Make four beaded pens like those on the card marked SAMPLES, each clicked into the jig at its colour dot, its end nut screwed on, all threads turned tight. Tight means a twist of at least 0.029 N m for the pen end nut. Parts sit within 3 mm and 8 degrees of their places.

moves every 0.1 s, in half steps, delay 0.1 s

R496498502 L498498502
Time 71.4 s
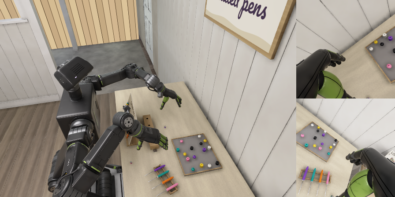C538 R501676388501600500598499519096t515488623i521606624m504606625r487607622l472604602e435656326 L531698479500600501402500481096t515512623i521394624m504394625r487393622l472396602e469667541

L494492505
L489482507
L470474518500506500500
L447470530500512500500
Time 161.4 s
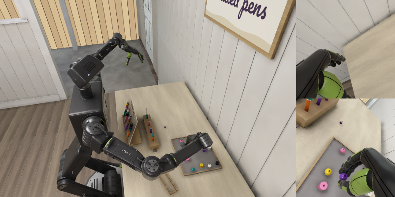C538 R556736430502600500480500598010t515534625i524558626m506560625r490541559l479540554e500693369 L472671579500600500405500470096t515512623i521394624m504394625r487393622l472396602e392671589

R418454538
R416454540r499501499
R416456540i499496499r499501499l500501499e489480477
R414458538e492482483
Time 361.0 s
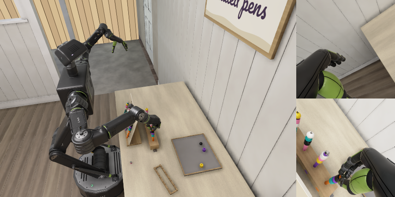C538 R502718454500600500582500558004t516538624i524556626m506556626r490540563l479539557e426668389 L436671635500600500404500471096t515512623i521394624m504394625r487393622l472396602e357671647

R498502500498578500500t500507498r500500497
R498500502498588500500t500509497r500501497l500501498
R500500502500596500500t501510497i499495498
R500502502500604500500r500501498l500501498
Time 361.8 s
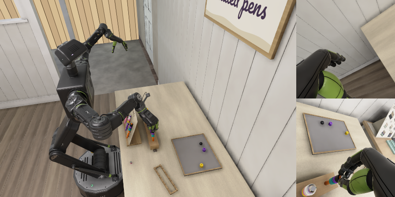C538 R503718455501600501569500428003t515537624i524555625m506555626r490541557l479542552e451658408 L436671635500600500404500471096t515512623i521394624m504394625r487393622l472396602e357671647

R498502500498608502500e557472578
R498500500500608502500r499501499e547470575
R500498498500608500500e536474566
R500500498500608500500
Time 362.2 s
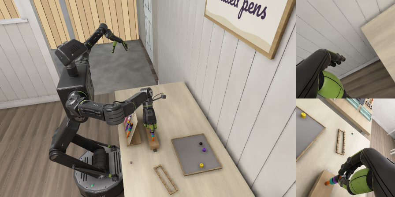C538 R503719455501600500506500400003t515538624i524555625m506555626r490542556l479542551e459654420 L436671636500600500404500471096t515512623i521394624m504394625r487393622l472396602e357671647

R500498498500606500500e525508539
R500500496500606500500
R499500494500606500500
R497498494500606500500
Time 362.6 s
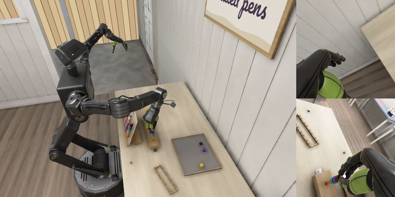C538 R503719455501600500432501426003t515538624i524555625m506555626r490543556l478542551e464655429 L436671636500600500404500471096t515512623i521394624m504394625r487393622l472396602e357671647

R498498496500606500500
R498500496500606498500e489512475
R498500496500606498500
R497498494502606498500
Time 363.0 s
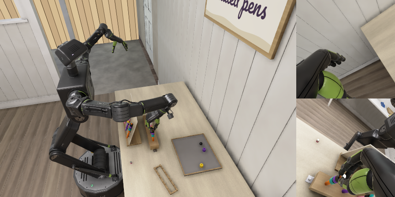C538 R503719455500600500400500497003t515538624i524555625m506555626r490543556l478542551e464659426 L436672635500600500404500471096t515512623i521394624m504394625r487393622l472396602e357671647

R497498494502606498500
R498498496500606500500
R498498496500606500500
R496498496500606498500
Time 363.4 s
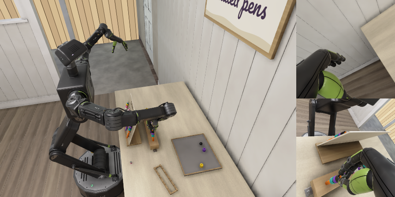C538 R503719454500600500428500569003t515538624i524555625m506555626r490543556l478542551e456661413 L436671635500600500404500471096t515512623i521394624m504394625r487393622l472396602e357671647

R496498498500604498500
R496498498500606498500
R496498500500602496500
R494500501500594496500
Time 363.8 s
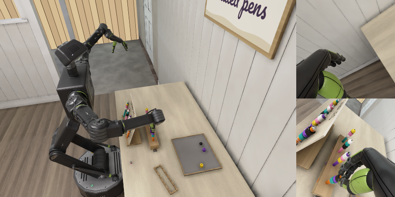C538 R503719454499600499500501600003t515538624i524555625m506555626r490543556l478542551e440662398 L436671635500600500404500471096t515512623i521394624m504394625r487393622l472396602e357671647

R496500502500586498500
R496498502502576498500
R498498500502552498500
R498498500500524498500
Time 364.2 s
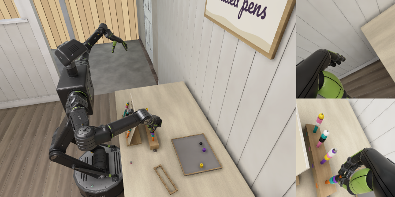C538 R502719454500600500560500580003t515538624i524555625m506555626r490543556l478542551e429665390 L436671635500600500404500471096t515512623i521394624m504394625r487393622l472396602e357671647

R500498500t501508498
Rt501506498i498496499m501497498r500500501l500500501
Rl500499501
Rt500505499i499497499m500498499
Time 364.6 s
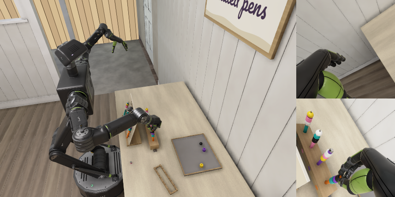C538 R502719454501600500568500573003t516538625i524555625m506555626r490543556l478542551e427666390 L436671635500600500404500471096t515512623i521394624m504394625r487393622l472396602e357671647

R498496500t500502500i500499500m499499500r500500499l501500500
R498494502500492500500t500499500i501501499m499501500l500501499
R500494502500466500500t500497500i500503500m500503500
R502496500500440500500t500495499i500505499m500506499
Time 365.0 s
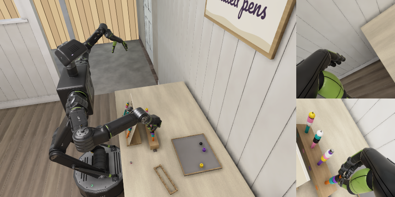C538 R502718454501600500564500577006t516536625i525557626m505557626r490542556l478542551e428666390 L436671635500600500404500471096t515512623i521394624m504394625r487393622l472396602e357671647

R500500500500422502500t499491499i500509499m500510499r500500503l500499502e543502521
R500500500500408502500t499493500i499507500m500507500r500499504l501498505
R500500500500400500500t500496500i499504500r500498507l501498506
R502498500500396500500m501500500
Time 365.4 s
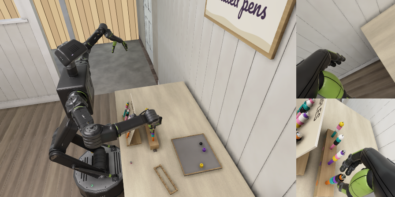C538 R503718454500600499509501600022t515528624i524565625m506565625r490542559l478540554e436665395 L436671635500600501404500471096t515512623i521394624m504394625r487393622l472396602e357671647

R500498500500394502500t500501500r500500504l500500503
R500498502500394502500r500500502
R500500502500394500500r500500502l500500502e569488577
R498500500498394500500r500500502
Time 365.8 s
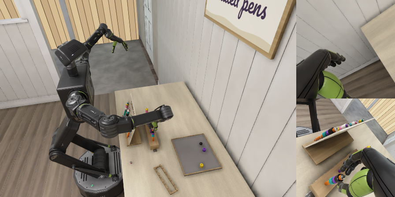C538 R503718455500600500436500577022t515529624i524565625m507565625r490541564l478540558e452664408 L436671635500600501404500471096t515512623i521394624m504394625r487393622l472396602e357671647

R498498498498394500500r500500502
R498498498498394500500l501499501
R498498498498394500500
R498498498498394498500e519472542
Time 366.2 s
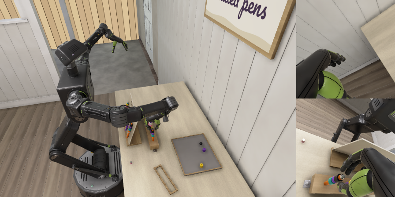C538 R503718455500600501400500508021t515529624i524565625m507565625r490540566l478539560e463663422 L436671635500600500404500471096t515512623i521394624m504394625r487393622l472396602e357671647

R500498498498392498500
R500496498498394500500e502470518
R498500498498394500500
R498498498500394500500
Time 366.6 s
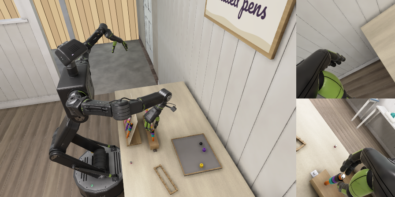C538 R503718456501600500425500434021t515529624i524565625m507565625r490540566l479539560e465657428 L436671636500600500404500471096t515512623i521394624m504394625r487393622l472396602e357671647

R498498496500396500500
R498498496500396500500e476480468
R498498498500394500500
R496498498500396502500
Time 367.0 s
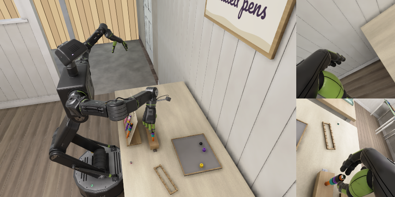C538 R503718455501600500495500400021t515529624i524565625m507565625r490540566l479539560e461653423 L436671635500600500404500471096t515512623i521394624m504394625r487393622l472396602e357671647

R496500496500396502500
R498500496500396500500
R498498496500396500500e433514425
R498498496500396502500
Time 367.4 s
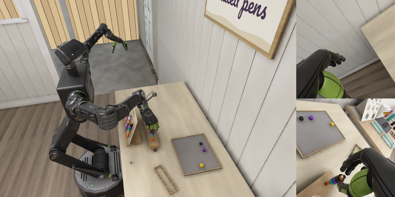C538 R503719455501600500567499426021t515529624i524565625m507565625r490540566l479539560e451653410 L436671635500600500404500471096t515512623i521394624m504394625r487393622l472396602e357671647

R498498498502394502500e419552423
R498498496502394500500
R497498494502402500500
R500498496502408500500
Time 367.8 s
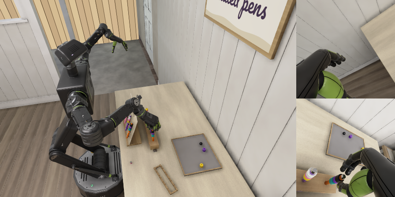C538 R502718455500600499600500495021t515529624i524565625m507565625r490540566l479539560e435662395 L436671635500600500404500471096t515512623i521394624m504394625r487393622l472396602e357671647

R502498498502416500500
R502498498502424500500
R502498498502446500500
R502498498502474500500
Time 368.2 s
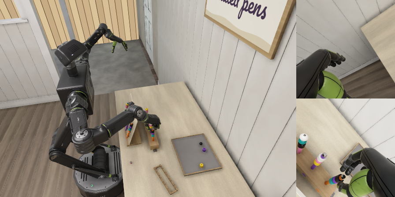C538 R502718455501600500585499552021t515529624i524565625m507565625r490540566l479539560e427668389 L436671635500600500404500471096t515512623i521394624m504394625r487393622l472396602e357671647

hold
hold
hold
Rt500505500i500497500m500495500
hold
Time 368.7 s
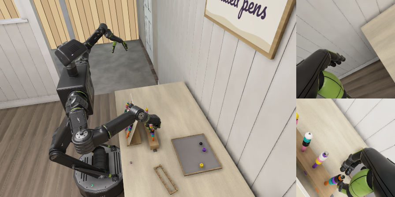C538 R503718455501600500582499557021t515529624i524565625m507565625r490540566l479539560e427668389 L436671635500600500404500471096t515512623i521394624m504394625r487393622l472396602e357671647

Rt500505500i500497500m500495500
Rt500504500i500497500m500495500
Rt500504500i500497500m500495500
Rt500504500i500497500m500495500
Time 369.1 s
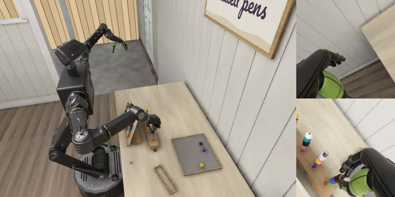C538 R503718454501600500582499557010t515535624i524561625m507558625r490540566l479539560e427668389 L436671635500600500404500471096t515512623i521394624m504394625r487393622l472396602e357671647

Rt500501500i500496501m500495500
Rt500499500m500500499
Ri500495500m500501499
Rt500506498i500498499m500498499
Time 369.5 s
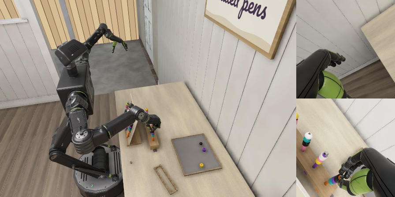C538 R503718454501600500582499557007t515535625i524558626m507556625r490540566l479539560e427668389 L436671635500600500404500471096t515512623i521394624m504394625r487393622l472396602e357671647

Rt501512496i499497498m499494498r500500498l500500498
Rt501512497m499494499r500500497l501500497
R498500500500516500500i499496498
R498502500500544500500t501510497i499494498r500500497l501501497
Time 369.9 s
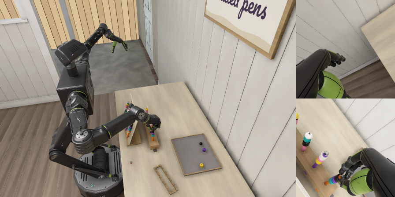C538 R503718454501600500583499556003t515538624i524559626m506553625r490540564l479539558e427668389 L436671635500600500404500471096t515512623i521394624m504394625r487393622l472396602e357671647

R498502500500568500500t501509497r500500497
R498502500498580500500t501510497i498492498m500498499l500500498
R500500500498590500500t501511496i498491497m500497498r500500497l500500498e547488523
R502500500500598500500t502512496i498490496m500497498l500500498
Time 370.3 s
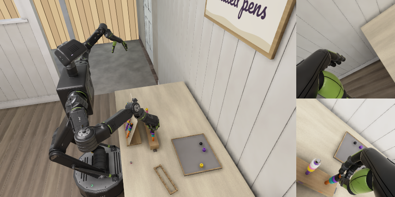C538 R502718454500600500600500499001t514539624i524559626m506552624r490540561l479540555e432666392 L436671635500600500404500471096t515512623i521394624m504394625r487393622l472396602e357671647

R502502502500604500500r500501497l500501498
R500500502500606500500m500496499r500501497l500501498e584458569
R500500500498608500500l500501498
R500500498498608502500
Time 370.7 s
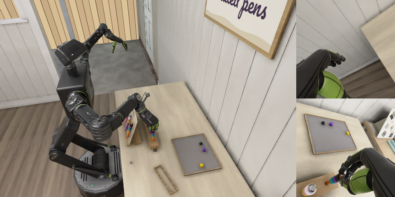C538 R503719455501600501570500429000t513540623i525558625m506548623r490541557l478541552e448660405 L436671635500600500404500471096t515512623i521394624m504394625r487393622l472396602e357671647

R498502500498608502500t504512496i497490497m500501501r500501499l500501499e565476579
R498502500498608502500e551458579
R500500498498610502500e541462574
R500500496500610502500t505511496i497490496m501503501r499501499
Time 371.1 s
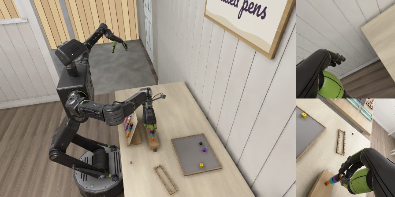C538 R503719455501600501507500400000t513541623i525558626m505548623r490542557l478542551e458655418 L436671636500600500404500471096t515512623i521394624m504394625r487393622l472396602e357671647

R498502496500608500500e526492549
R498502496500608500500
R500500498502608500500
R498500498502606500500e509518507
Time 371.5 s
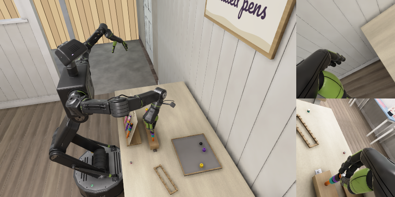C538 R503719455501600500432501426000t513542623i525559626m506548623r489542556l478542551e463653428 L436671636500600500404500471096t515512623i521394624m504394625r487393622l472396602e357671647

R498500496502608500500t506510496
R498502496502608500500
R498502496502608500500
R498500496500606498500t508509497i497488496m499497499
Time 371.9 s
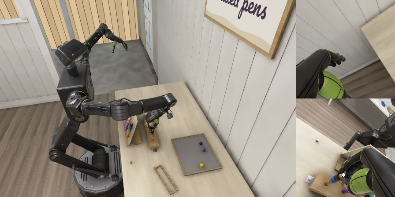C538 R503719455501600500400501497000t513541623i524559626m506550624r489542556l478542551e464657427 L436671635500600500404500471096t515512623i521394624m504394625r487393622l472396602e357671647

R500498496500608498500
R498498496502608498500i497487495
R498498496504608498500
R497498494502610498500
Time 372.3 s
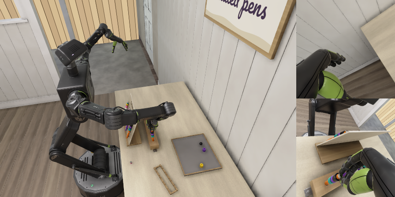C538 R503719455501600499429501570000t514541623i523557625m505549623r489542556l478542551e457659415 L436672636500600500404500471096t515512623i521394624m504394625r487393622l472396602e357671647

R495500494502608500500t502512496i499494498
R493498495502608498500
R494498497502604498500
R494498499502590498500e434524453
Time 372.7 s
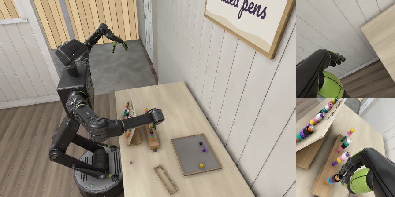C538 R503719454501600499501501600000t513543623i523554624m505550624r489542556l478542551e442661399 L436671635500600500404500471096t515512623i521394624m504394625r487393622l472396602e357671647

R494498501502570498500
R494498503502538498500
hold
R492498501500502500500m500495497
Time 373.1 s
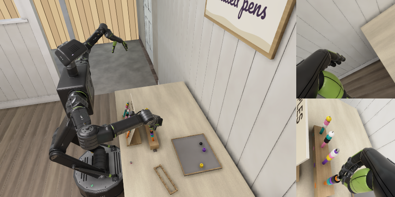C538 R503719455501600500542499591000t513545622i522553624m505551624r489542556l478542551e432664392 L436671635500600500404500471096t515512623i521394624m504394625r487393622l472396602e357671647

hold
hold
R490496499t503507497i500497499m500495498r500501500
R488494497500492498500t502501499i500501500m500500499r500500502l500500501
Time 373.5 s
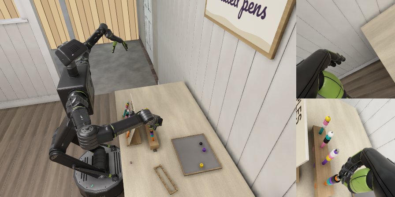C538 R503719455500600500543499590000t514545622i523553624m505552624r489542556l478542551e432664392 L436671635500600500404500471096t515512623i521394624m504394625r487393622l472396602e357671647

R490494497500468500500t502490502i501507501m501508501r501498506l501499503
R492496499498442500500t501484503i501510501m501512501r501496506l501498505
R494500499498418500500t502482503i501509501m501511501r500498507
R498502500500402500500t502486501i500506500
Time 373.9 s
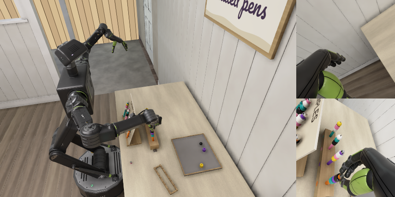C538 R502718454500600499515501599011t514535624i524562625m506561625r490540562l479540555e435664394 L436671635500600501404500471096t515512623i521394624m504394625r487393622l472396602e357671647

R502500502502396500500t501495500i500502500r500501503l500500502
R502498502502396500500t500500499e576490568
R500498502502396500500t500502500i500499500l500500502
R498496502500396500500r500500501
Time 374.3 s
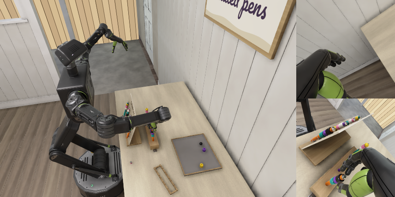C538 R502718454501600501443500582023t515528624i524566625m507565625r490540565l479540557e450662406 L436671635500600500404500471096t515512623i521394624m504394625r487393622l472396602e357671647

R498498500500396498500
R498498500500394498500l500500501e546492565
R498498500500396500500
R500496500498396500500l500499501e526484549
